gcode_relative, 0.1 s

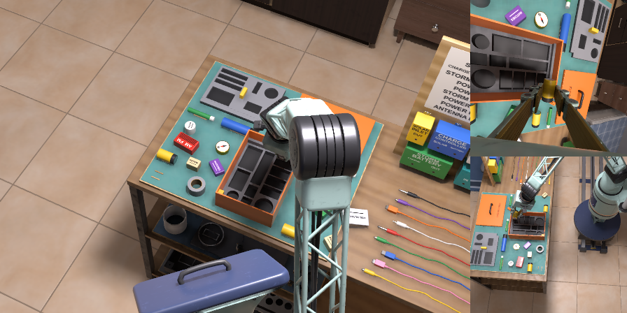R 791 152 942, 36 -10 -93, 90 -23 38, 32. Base. Camera -346 174 2612, 54 6 -84, 18 -98 4

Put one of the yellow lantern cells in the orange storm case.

G91 G1 X0.3 Y0.4 Z-2.7 A0.0 B0.0 C0.0 S23.8
